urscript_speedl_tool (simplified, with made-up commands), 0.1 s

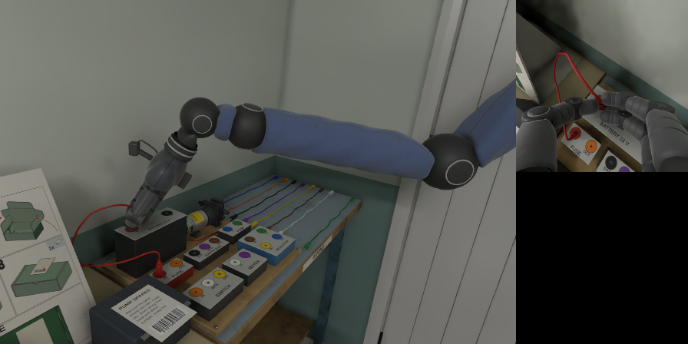R -232 358 658, -50 86 -1, -1 0 100, 2, tips 0 -16 159, 15 8 158, -15 8 158. Base. Camera 1304, 3 33 94, 100 -8 0

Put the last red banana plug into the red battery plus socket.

speedl(in_tool([0.005, 0.001, -0.010, 0.00, 0.00, 0.00]), a=5)
rq_move(228)
set_thumb([0.000, -0.030, 0.010])
set_index([0.000, 0.050, 0.000])
set_middle([0.000, 0.044, 0.001])
set_base([0.000, 0.000, 0.00])
